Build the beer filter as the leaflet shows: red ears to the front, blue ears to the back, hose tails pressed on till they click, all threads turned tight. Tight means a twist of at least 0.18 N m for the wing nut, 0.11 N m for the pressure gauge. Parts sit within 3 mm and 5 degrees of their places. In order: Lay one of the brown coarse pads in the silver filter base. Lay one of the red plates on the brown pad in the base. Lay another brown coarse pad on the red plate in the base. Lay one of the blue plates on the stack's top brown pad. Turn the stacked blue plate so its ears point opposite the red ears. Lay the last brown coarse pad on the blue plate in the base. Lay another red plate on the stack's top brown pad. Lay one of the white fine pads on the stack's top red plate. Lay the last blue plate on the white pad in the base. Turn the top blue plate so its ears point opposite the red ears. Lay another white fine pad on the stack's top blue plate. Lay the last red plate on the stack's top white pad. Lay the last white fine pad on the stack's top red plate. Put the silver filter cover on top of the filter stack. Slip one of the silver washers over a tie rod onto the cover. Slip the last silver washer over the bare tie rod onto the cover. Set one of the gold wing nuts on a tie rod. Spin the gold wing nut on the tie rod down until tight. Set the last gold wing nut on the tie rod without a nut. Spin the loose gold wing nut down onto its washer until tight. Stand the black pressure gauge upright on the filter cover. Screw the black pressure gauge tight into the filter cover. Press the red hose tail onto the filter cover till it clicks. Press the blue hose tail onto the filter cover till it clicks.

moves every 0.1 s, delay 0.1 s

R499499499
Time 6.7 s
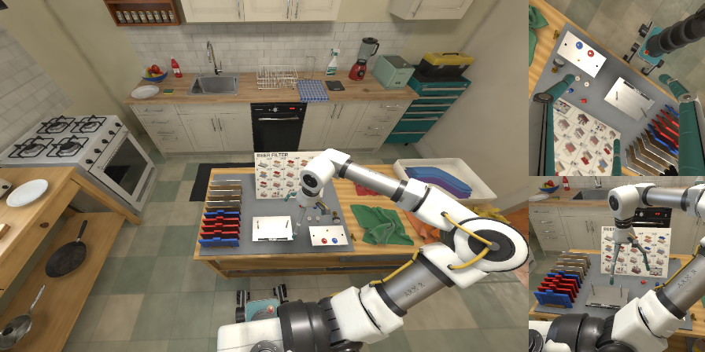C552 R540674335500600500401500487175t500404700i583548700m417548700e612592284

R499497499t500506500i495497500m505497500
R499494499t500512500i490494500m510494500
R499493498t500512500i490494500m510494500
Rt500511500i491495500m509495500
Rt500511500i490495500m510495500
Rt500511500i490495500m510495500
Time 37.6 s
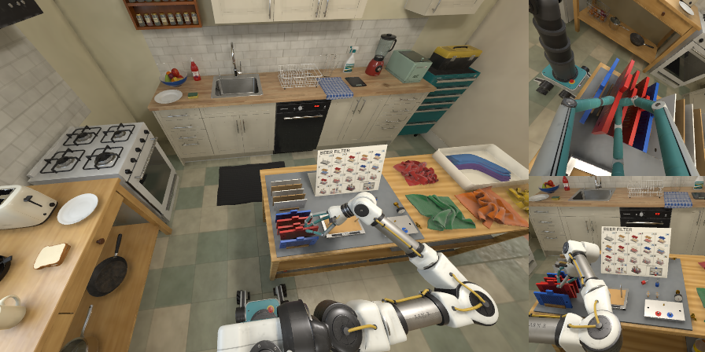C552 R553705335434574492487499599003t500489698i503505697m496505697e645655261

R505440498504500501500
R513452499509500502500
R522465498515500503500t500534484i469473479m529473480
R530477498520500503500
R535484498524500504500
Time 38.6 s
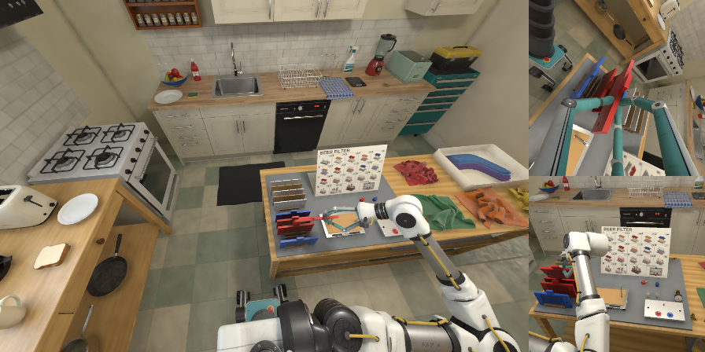C552 R571681338428566524490457590003t500489698i503505697m496505697e645661234

R537493500526501504500
R537496500526501504500
R537501500526501503500
R537508500527501503500i472473480m526473481
R537515501526501503500e481539470
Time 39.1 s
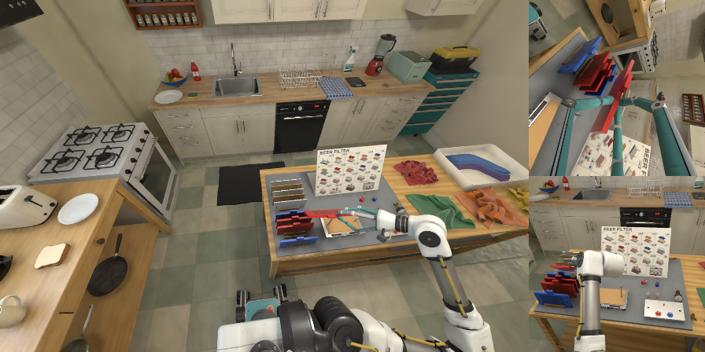C552 R586679340425549545494428569003t500488698i503505697m496504697e640676220

R537521501527501504500
R537524501526501504500t500535483i473472480m525473482
R537526502526502504500
R536526502526502504500
R537527502526501504500t500536483i474473481
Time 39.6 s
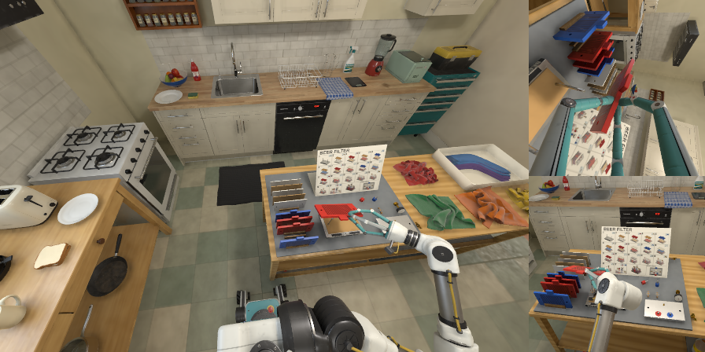C552 R601686342424526559500409540003t500488698i503504697m495504697e632692213

R537527502527501503500e479549512
R537527503526501503500m524473483e480548519
R535526503525501503500
R529525503522501503500i475472481
R523522503518501503500
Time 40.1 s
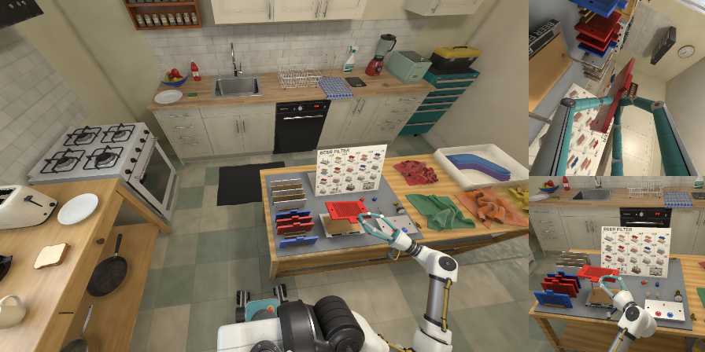C552 R615694344424500565506400507003t500488698i503504697m495504697e625710218

R514517502512501502500
R508511501
R502505500503500500500i476472482m523472484
hold
R499499499
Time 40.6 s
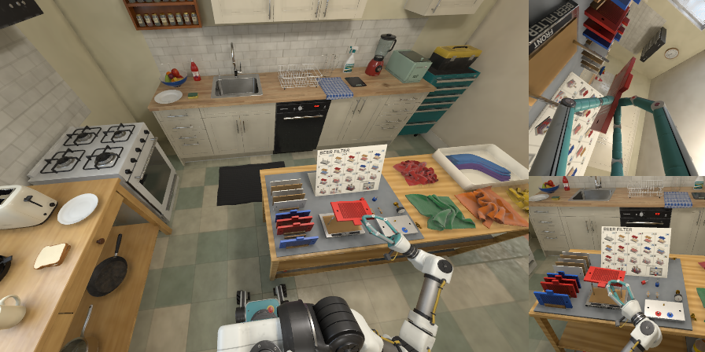C552 R620700345425490565508401494003t500487698i503504697m495503697e622715222

hold
hold
R499505499501500499500i477472483m522472484
R499512498501500498500e503496501
R498518498501500496500e506492498
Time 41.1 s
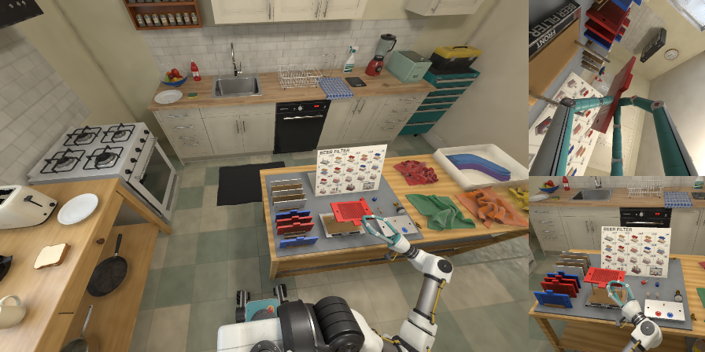C552 R621701345424490565507401493002t500487698i503503697m495503697e622715222

R498519498501500496500e506491498
R498517499501500496500i478472483m521472484
R498513499
R498510499
Rt500538482i479471483m520472484
